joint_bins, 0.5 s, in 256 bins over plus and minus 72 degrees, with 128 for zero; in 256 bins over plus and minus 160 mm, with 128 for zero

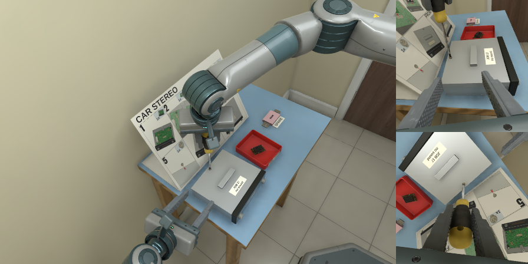R joints 95 1 -98 72 -95 93 -54, 681 43 202, 14 -21 -97, 82 57 0, 32. L joints 34 37 -28 86 102 -74 114, 641 169 99, 9 -88 -47, -99 -10 0, 70. Torso joints 713. Base. Camera 406 423 815, 40 -50 -77, -82 -56 -7

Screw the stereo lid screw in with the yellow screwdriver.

124 118 133 90 142 141 204 0 128 128 128 128 128 128 128 140 128 128 128 128
